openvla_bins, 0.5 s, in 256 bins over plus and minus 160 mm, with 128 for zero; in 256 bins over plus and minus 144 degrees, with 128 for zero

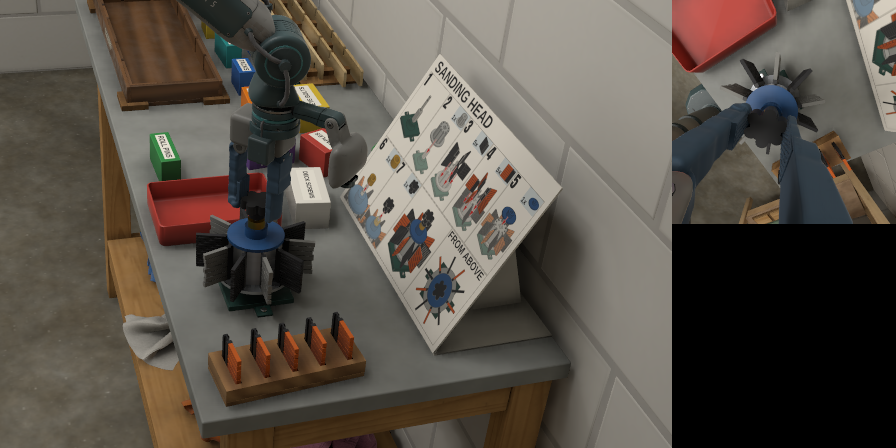R -95 -20 1539, -8 83 55, 89 31 -34, 41. Camera 993, 8 -83 -55

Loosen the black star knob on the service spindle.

129 121 137 131 100 110 88
